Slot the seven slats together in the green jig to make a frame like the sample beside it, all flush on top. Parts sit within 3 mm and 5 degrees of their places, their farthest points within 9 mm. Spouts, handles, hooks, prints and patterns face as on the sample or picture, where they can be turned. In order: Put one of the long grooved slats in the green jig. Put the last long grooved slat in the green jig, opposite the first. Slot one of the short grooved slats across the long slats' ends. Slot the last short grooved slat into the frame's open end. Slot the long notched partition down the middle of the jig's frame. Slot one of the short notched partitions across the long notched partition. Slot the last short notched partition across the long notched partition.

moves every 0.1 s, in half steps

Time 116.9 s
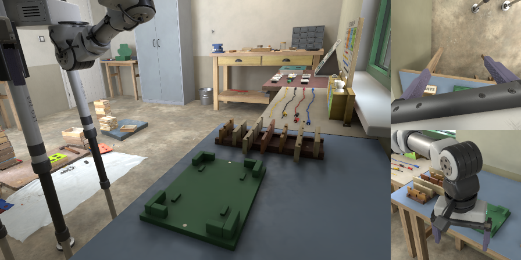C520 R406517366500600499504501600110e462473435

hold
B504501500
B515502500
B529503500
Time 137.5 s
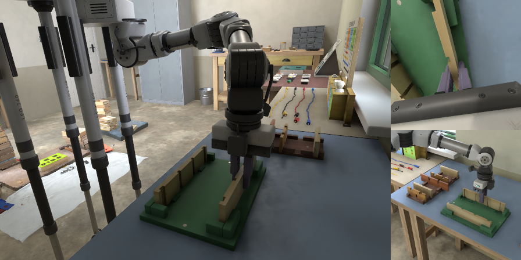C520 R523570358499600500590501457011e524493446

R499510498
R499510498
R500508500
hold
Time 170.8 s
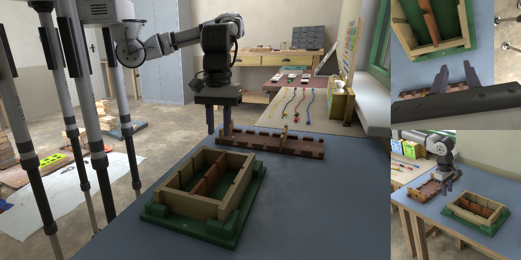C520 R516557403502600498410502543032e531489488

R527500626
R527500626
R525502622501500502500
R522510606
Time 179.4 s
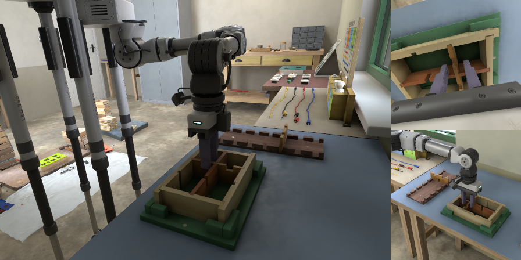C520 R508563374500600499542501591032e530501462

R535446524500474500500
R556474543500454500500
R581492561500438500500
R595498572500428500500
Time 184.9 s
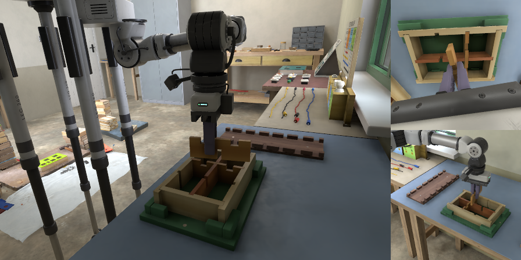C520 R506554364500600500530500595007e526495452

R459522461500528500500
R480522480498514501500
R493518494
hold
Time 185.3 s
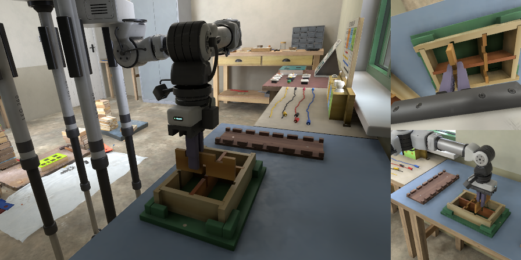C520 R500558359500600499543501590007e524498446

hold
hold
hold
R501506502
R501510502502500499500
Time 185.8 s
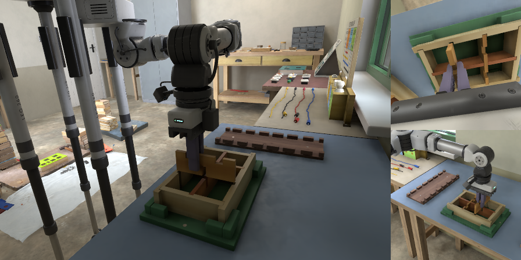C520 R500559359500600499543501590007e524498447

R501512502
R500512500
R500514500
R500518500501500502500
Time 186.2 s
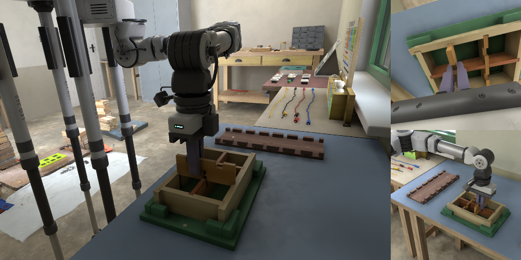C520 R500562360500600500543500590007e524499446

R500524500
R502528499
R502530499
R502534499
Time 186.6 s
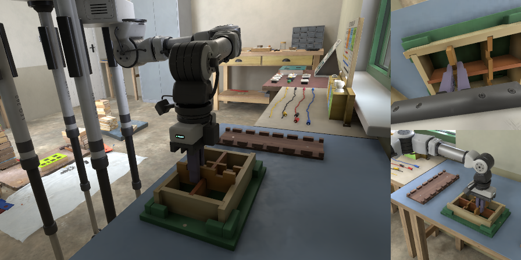C520 R500567359500600500543500590007e524501446

R502536499
R502534499
R502528499
R502522499
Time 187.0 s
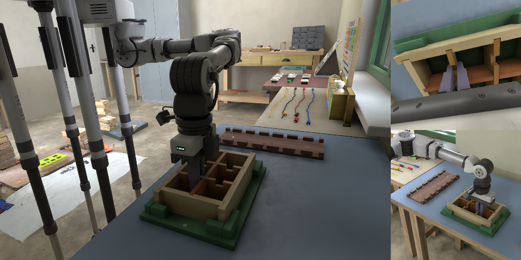C520 R500572359500600500543500590007e524504446

R502518499
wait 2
R500512500500500500525
R500504500
hold
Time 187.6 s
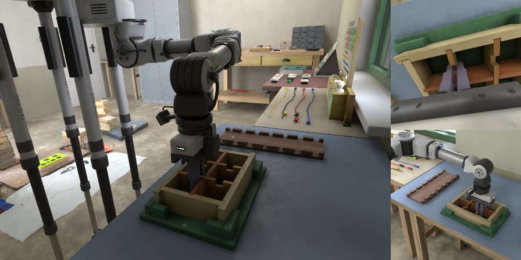C520 R500572359500600500543500590007e524504446

hold
R498500501
hold
R500498500
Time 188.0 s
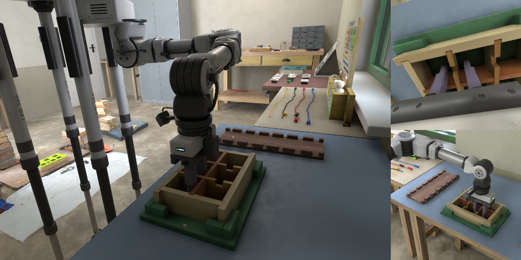C520 R500572360500600500543500590032e524504446

hold
hold
hold
R500482500
R500462500
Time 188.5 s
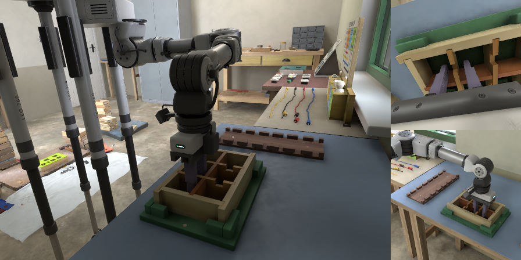C520 R500569359500600499543500590032e524503446

R500438500e500476504
R500424500
R502414499
R502414499
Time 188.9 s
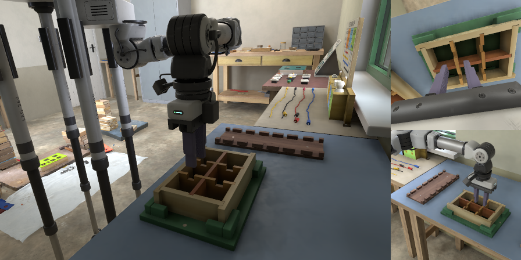C520 R500553359500600499543501590032e524497447

R500428500
R500446500
R502466499
R500480500
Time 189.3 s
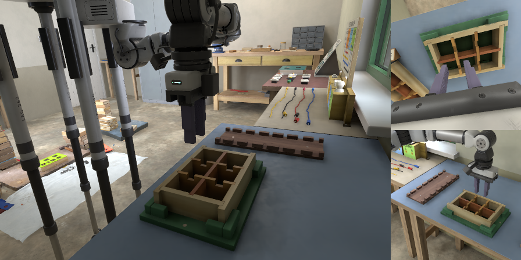C520 R500542360500600500543500590032e523491447

R500492500
hold
hold
hold
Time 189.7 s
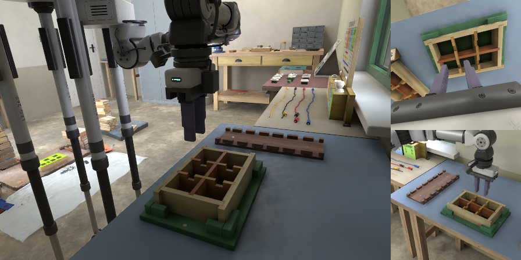C520 R500542360500600500543500590032e523490447

hold
hold
hold
hold
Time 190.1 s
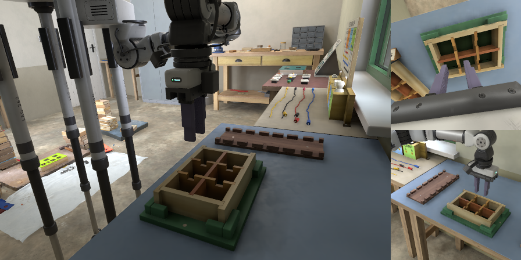C520 R500542360500600500543500590032e523490447

done
